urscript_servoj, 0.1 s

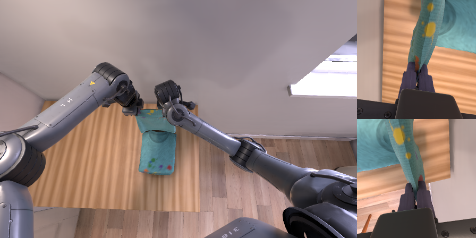R joints 21 8 -36 98 36 -112 -63, 495 -120 284, 10 -6 -99, 88 -46 11, 8. L joints 84 6 -104 66 -68 -3 33, 565 15 283, 10 -5 -99, -88 46 -12, 7. Torso joints 650. Base. Camera 210 -24 957, 33 -16 -93, -43 -90 0
servoj([0.3696, 0.1410, -0.6299, 1.7105, 0.6291, -1.9542, -1.1043]) # right
rq_move(233) # right
servoj([1.4621, 0.1103, -1.8224, 1.1510, -1.1890, -0.0573, 0.5723]) # left
rq_move(235) # left
set_torso([0.650])
set_base([0.000, 0.000, 0.0000])

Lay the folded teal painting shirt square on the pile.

servoj([0.3605, 0.1372, -0.6258, 1.6903, 0.6286, -1.9145, -1.1096]) # right
rq_move(243) # right
servoj([1.4471, 0.0938, -1.8320, 1.1135, -1.1683, -0.0584, 0.5534]) # left
rq_move(242) # left
set_base([0.000, 0.000, 0.0002])
